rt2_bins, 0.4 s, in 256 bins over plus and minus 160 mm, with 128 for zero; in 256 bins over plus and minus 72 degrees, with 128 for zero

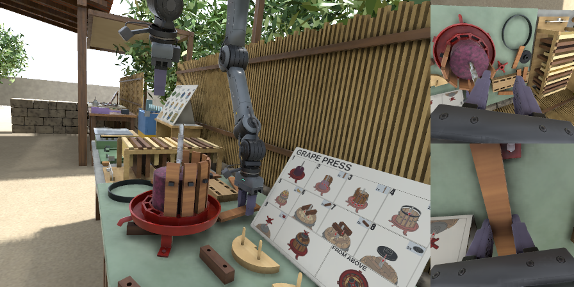R -17 -71 36, 0 0 -100, 41 -91 0, 34. L 288 -17 414, 5 -40 -92, 12 -91 40, 40. Base. Camera 228 695 396, -15 -97 -18, -99 14 9

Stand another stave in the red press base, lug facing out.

0 113 119 192 136 135 115 191 123 116 104 127 128 166 147 128 128 128
